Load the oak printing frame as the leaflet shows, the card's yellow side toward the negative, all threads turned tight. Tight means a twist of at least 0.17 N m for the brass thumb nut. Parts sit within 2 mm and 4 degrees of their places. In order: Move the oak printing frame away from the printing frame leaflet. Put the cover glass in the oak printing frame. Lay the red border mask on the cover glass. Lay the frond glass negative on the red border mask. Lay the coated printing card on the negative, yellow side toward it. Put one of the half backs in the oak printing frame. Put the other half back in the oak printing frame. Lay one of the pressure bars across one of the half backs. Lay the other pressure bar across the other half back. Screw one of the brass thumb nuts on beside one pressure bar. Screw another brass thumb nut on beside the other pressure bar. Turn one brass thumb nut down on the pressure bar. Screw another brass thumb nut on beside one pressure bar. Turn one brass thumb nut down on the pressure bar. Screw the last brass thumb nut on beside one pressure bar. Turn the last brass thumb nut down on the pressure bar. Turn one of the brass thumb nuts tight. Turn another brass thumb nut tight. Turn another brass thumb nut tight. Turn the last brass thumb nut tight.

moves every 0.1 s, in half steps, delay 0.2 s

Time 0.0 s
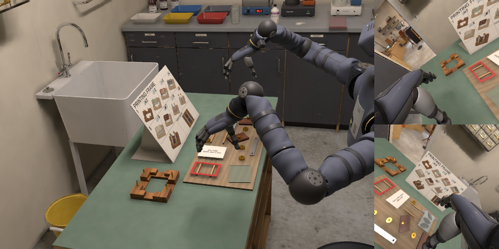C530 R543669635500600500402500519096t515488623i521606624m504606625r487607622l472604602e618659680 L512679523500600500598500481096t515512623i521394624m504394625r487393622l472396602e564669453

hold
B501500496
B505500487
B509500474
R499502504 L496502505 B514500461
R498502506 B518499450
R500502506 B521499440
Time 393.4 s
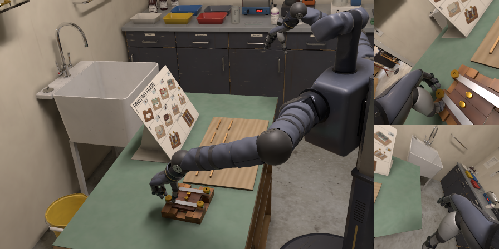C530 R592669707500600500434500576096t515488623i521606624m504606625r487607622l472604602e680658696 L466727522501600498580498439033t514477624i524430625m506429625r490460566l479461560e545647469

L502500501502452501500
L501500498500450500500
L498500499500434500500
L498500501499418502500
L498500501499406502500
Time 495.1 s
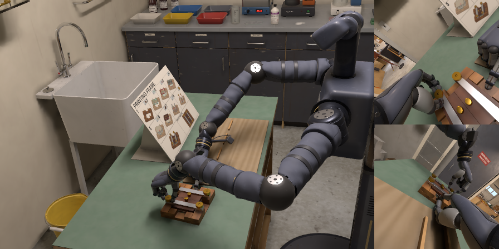C530 R492743557487594468463465414000t533578594i529610621m505540564r490537559l478538554e557666636 L466728523499600500583501444020t515471624i524437626m507436625r490460566l479461560e545674456

Lt505463483i497517493m499515492r500500497l501500497
L494504500500516500500i497518493m499516492r500500497
Ri497473506 L494504500499546498500r500500497l501499497
L494504498501568498500r500500497
L494504498500578500500t502466484i498519493m501514494r500500497l500500498
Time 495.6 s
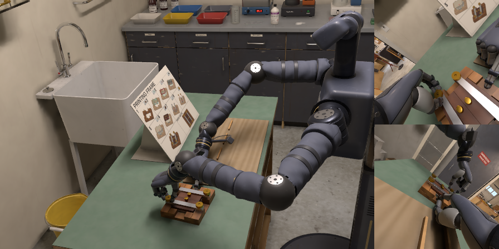C530 R492743557487594468463465414000t533578594i529610621m505540564r490537559l478538554e557666636 L466728523500600500580500440016t515468624i523438625m505438624r490460563l479461557e545675456

L496504501500584500500t499467485m501512495r500500497l500500498
L498504501500584500500t495469486m501511495l500500498
Ri496472505 L497502503502554501500t491472487m501510495r500499498l500499498e471502529
L499502504500522500500t489474489i497519493m502509496
Lt487475489i498517493m502508496r499499499l500499499
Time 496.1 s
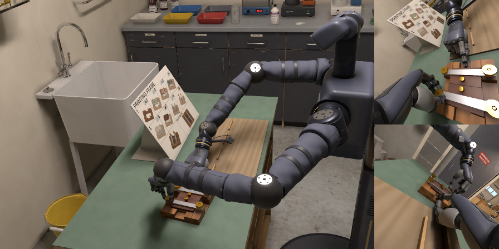C530 R492743557487594468463465414000t533578594i529610621m505540564r490537559l478538554e557666636 L466728523500600500522500403012t524466623i524436626m504441624r491460558l479460553e537678463

Lt487476490i498515495r499499499l500499499
Lt487477490i499513495
Lt487477490i498512496m500510496r500499499
L494504498501494498500t494488496i499506498m500505498
L494504498501484498500t501500500i499500500m500501500r500500501
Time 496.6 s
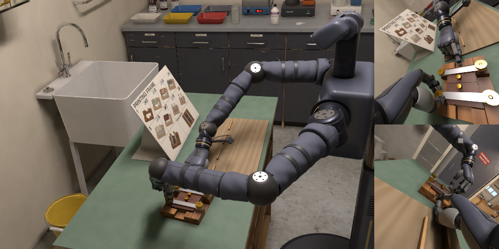C530 R492743557487594468463465414000t533578594i528610621m505540564r490537559l478538554e557666636 L466728523500600500513500401014t522467624i524439625m506438625r490459557l478458551e536677464

L494504498498462499500t501501500i500498500m500499500r500501501
L494502498498434499500t500502500i500497500m500498500
L496502499500420500500t500503500i500496500m500497500
L496502499502420501500t498505500i500495500m500495500r500500502l500501502
L496506501502424501500t496504500r500501504l501502503
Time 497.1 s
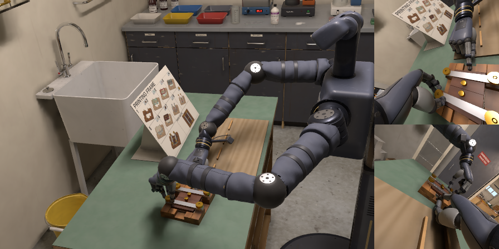C530 R492743557487594468463465414000t533578594i529610621m505540564r490537559l478538554e557666636 L466728523500600499548499412020t522470624i524435625m506435625r490459557l478458551e540676460

L495504503502446501500t495503500i500499500m500499500l500502505
Ri497473505 Lt496501500r500500506l500501503
Lt497500500
Lt498500500l501500502
Lr500500502
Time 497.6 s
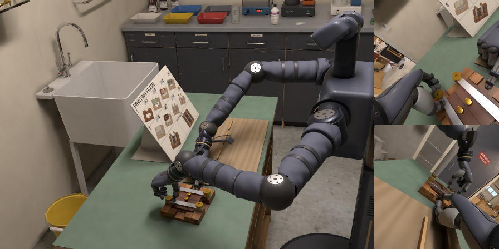C530 R492743557487594468463465414000t533578594i529610621m505540564r490537559l478538554e557666636 L466728523499600501582501443028t517475624i524432625m506432625r490460563l478461556e545674456

hold
Ll500500502
hold
Lt500499500i500501500m501501500
Lt500495500i500505500m501505500
hold
Lt499496500i500505500m500505500
Lt500499500m499501500
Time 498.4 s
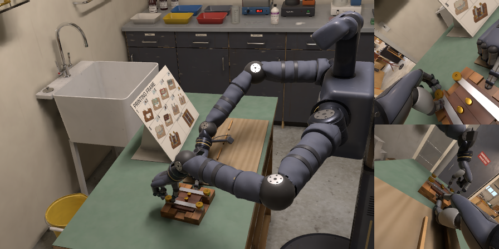C530 R492743557487594468463465414000t533578594i529610621m505540564r490537559l478538554e557666636 L466728523499600500582501443022t516472624i524435625m507435625r490460566l479461559e545674456

Lt501485495i498507498m499507497r500500498l500500499
Lt503471489i497513495m499513494r500500497l500500497
Lt504464483i497517493m499517491r500500497l501500497
Lt505466484r500500497
L494504498499522498500t506465484i497518493m500518492r500500497l501499498
L494504498499552498500m500517492r500500497l500500498
